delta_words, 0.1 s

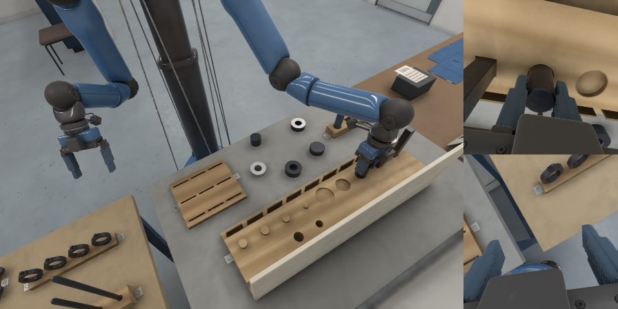R -474 555 404, 7 87 -49, -99 0 -15, 94. L 346 666 431, 0 100 0, -88 0 -48, 32. Base. Camera 760, -9 79 61, 99 11 0

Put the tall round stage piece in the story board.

R left 1 L right 0 tipaway 0 open 10 B500500500
